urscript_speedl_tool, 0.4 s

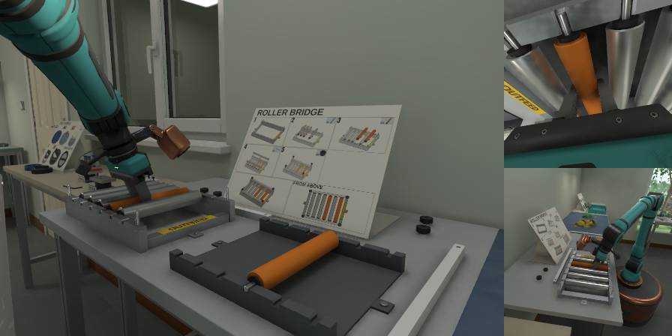R -255 205 742, 22 94 25, -74 0 67, 32. Camera 248, 0 16 99, 100 1 0

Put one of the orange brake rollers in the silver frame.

speedl(in_tool([0.001, 0.001, 0.003, 0.00, 0.01, -0.01]), a=5)
rq_move(147)
